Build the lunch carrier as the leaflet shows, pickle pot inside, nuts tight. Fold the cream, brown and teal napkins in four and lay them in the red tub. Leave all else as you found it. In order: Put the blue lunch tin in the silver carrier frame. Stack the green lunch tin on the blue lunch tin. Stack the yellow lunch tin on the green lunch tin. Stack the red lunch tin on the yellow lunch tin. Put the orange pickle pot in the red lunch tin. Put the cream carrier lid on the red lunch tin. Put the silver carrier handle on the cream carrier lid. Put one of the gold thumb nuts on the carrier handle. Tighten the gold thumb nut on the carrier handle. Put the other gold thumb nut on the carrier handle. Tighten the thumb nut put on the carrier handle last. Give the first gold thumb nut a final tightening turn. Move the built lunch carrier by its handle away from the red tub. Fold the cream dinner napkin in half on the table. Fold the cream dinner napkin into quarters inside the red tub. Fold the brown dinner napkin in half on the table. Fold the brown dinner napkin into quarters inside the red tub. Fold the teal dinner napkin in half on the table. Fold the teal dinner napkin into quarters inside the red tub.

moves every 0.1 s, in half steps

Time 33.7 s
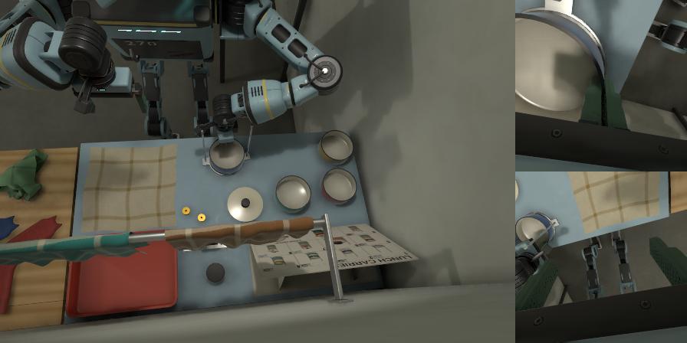C568 R435680359499600500400499495110e367658369 L498768385500600500482500598006e569685399

hold
hold
hold
hold
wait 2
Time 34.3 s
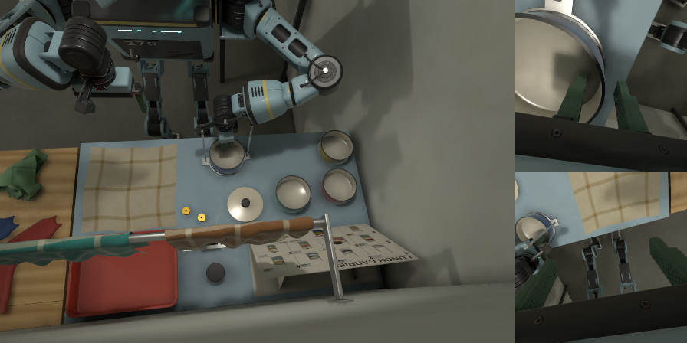C568 R435680359499600500400499495110e367658369 L498768384499600500482500598033e569685400

L500488500
L500474500
L500458500e502472503
L500444500
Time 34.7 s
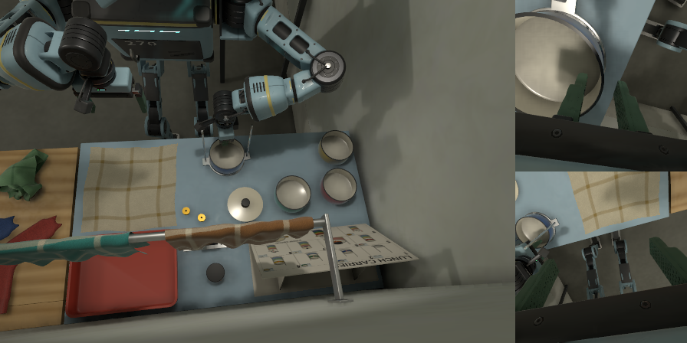C568 R435680359499600500400499495110e367658369 L498761385500600500482500598033e570682400

L500430500
L500420503
L502414503
L502412503e508452517
